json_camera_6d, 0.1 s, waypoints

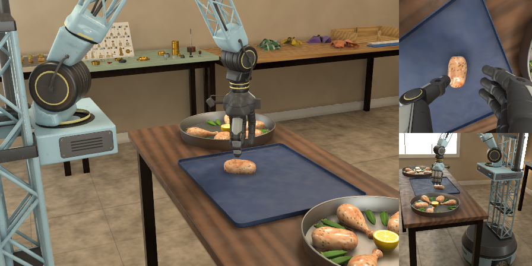R 127 35 1535, 3 94 35, 22 -34 91, 68, tips 0 -46 176, 30 45 178, 0 45 178, -30 44 178. Base. Camera 604, -3 -95 -31
{"arm": {"position": [0.127, 0.035, 1.535], "rotation": [-0.974, -0.046, 0.220, 0.222, -0.344, 0.912], "gripper": 0.068, "thumb": [0.000, -0.046, 0.176], "index": [0.030, 0.045, 0.178], "middle": [0.000, 0.045, 0.178], "ring": [-0.030, 0.044, 0.178]}, "base": [0.000, 0.000, 0.000]}

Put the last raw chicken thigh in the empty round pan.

{"arm": {"position": [0.139, 0.051, 1.514], "rotation": [-0.954, -0.062, 0.295, 0.298, -0.342, 0.891], "gripper": 0.068, "thumb": [0.000, -0.046, 0.176], "index": [0.030, 0.045, 0.179], "middle": [0.000, 0.045, 0.178], "ring": [-0.030, 0.044, 0.178]}, "base": [0.000, 0.000, 0.000]}
